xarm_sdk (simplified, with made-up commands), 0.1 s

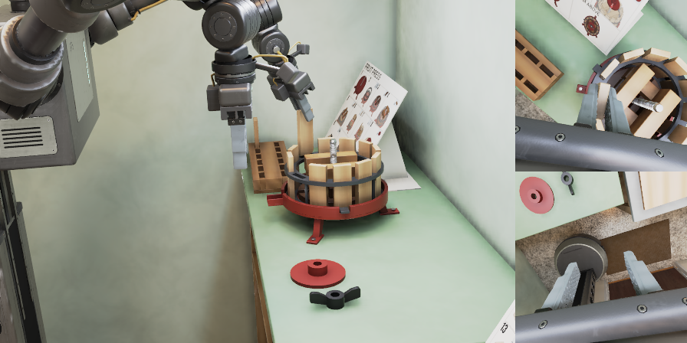R 430 -358 330, 0 0 -100, -8 -100 0, 60. L 618 188 237, 39 23 -89, 49 -87 -1, 11. Base. Camera 385 -1407 676, 6 94 -34, 99 -9 -6
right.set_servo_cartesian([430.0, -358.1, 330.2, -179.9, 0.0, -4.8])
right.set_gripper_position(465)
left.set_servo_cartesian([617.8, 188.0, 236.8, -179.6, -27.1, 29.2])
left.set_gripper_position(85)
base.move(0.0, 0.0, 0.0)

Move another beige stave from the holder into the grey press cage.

right.set_servo_cartesian([429.7, -358.5, 330.2, -179.9, 0.1, -4.8])
left.set_servo_cartesian([618.0, 188.0, 224.6, -179.7, -27.2, 29.2])
left.set_gripper_position(0)
base.move(0.1, 0.0, 0.0)
